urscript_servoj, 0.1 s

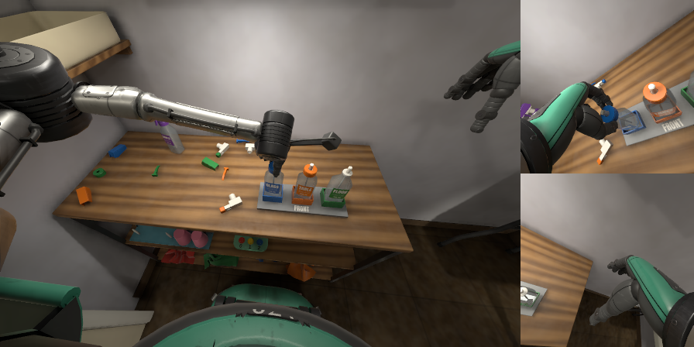R joints 72 79 -40 117 71 -89 42, 477 -352 355, 0 0 -100, 98 -18 0, 96, tips 15 -12 123, 21 106 124, 4 106 125, -13 107 122, -28 104 102. L joints 102 27 -104 117 52 -83 101, 451 5 170, 0 0 -100, -100 -9 0, 29, tips 16 -24 124, 24 -68 126, 6 -69 125, -10 -40 62, -21 -39 56. Torso joints 258. Base. Camera 127 8 545, 62 8 -78, 11 -99 -1
servoj([1.2543, 1.3736, -0.6961, 2.0339, 1.2442, -1.5469, 0.7293]) # right
rq_move(0) # right
set_thumb([0.015, -0.012, 0.123]) # right
set_index([0.021, 0.106, 0.124]) # right
set_middle([0.004, 0.106, 0.125]) # right
set_ring([-0.013, 0.107, 0.122]) # right
set_little([-0.028, 0.104, 0.102]) # right
servoj([1.7761, 0.4789, -1.8144, 2.0481, 0.9079, -1.4493, 1.7665]) # left
rq_move(177) # left
set_thumb([0.016, -0.024, 0.124]) # left
set_index([0.024, -0.068, 0.126]) # left
set_middle([0.006, -0.069, 0.125]) # left
set_ring([-0.010, -0.040, 0.062]) # left
set_little([-0.021, -0.039, 0.056]) # left
set_torso([0.258])
set_base([0.000, 0.000, 0.0000])

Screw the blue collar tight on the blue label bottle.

servoj([1.2542, 1.3734, -0.6963, 2.0322, 1.2439, -1.5465, 0.7279]) # right
servoj([1.8057, 0.6278, -1.8524, 2.0936, 0.9180, -1.0962, 1.3062]) # left
rq_move(218) # left
set_thumb([0.016, -0.039, 0.121]) # left
set_index([0.023, -0.062, 0.124]) # left
set_middle([0.006, -0.061, 0.123]) # left
set_ring([-0.010, -0.040, 0.059]) # left
set_little([-0.020, -0.040, 0.055]) # left
